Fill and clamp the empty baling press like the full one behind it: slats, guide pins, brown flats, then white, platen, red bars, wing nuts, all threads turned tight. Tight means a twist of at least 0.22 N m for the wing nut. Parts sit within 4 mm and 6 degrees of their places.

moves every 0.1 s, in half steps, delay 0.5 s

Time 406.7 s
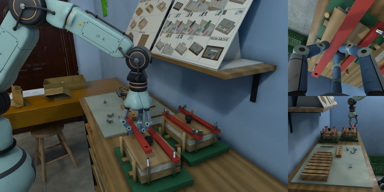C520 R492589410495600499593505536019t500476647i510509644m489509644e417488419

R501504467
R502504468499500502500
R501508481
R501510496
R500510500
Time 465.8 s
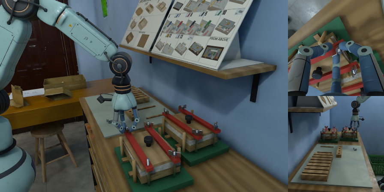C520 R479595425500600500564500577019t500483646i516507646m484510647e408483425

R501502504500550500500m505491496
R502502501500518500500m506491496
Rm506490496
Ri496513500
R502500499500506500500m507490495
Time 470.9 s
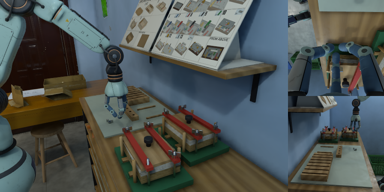C520 R466594456500600498600499492012t500487645i513507645m487508645e400480435

R470534572502496501500m495503503
R478524551502496499500
R489512528
hold
R500500500
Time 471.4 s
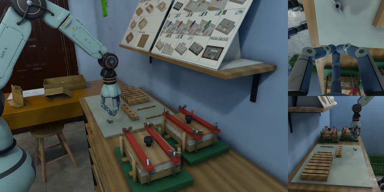C520 R456605482500600499600500497010t500487646i511506645m489506645e402485446

hold
R500500500502498499500
R500500500502486499500
R501500502500470500500
R503500503500454500500
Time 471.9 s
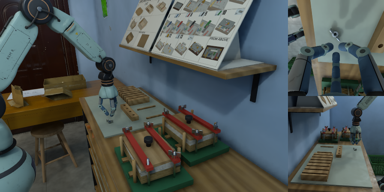C520 R453608489500600499600500498014t500485646i513508647m487508646e402487450

R503502503501444502500
R503502503501440502500
R503500505500438500500
R502500506500438500500
R502502506500438500500
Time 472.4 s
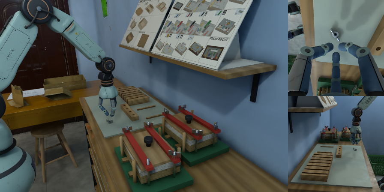C520 R453608490501600500598499519014t500485646i513508647m487508646e402487450

R503502505500438500500
R503502503500442500500
R501502504500454500500
R501500502500468500500
R501500502500482500500
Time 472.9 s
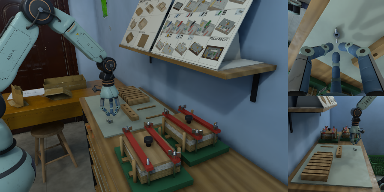C520 R454608491500600500571500570014t500485646i513508647m487508646e403488451

hold
R500500500
hold
R500504500500500500500
R498522501500498500500
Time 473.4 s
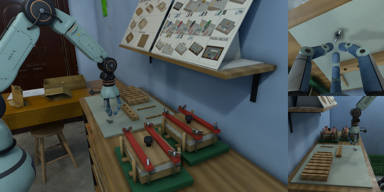C520 R454609492500600500541500591014t500485646i513508647m487508646e404488451

R496542501
R498546501
R498538501
R500522500
hold
hold
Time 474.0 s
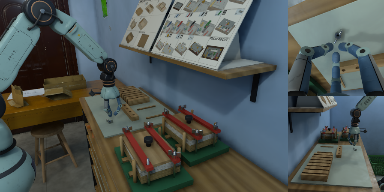C520 R454613492500600500539500592014t500485646i513508647m487508646e405490453

Rt500505500i497498500m504498500
hold
Rt500505500m504498500
Rt500499500i498498501m504497500
R500502500i502501501m502499500
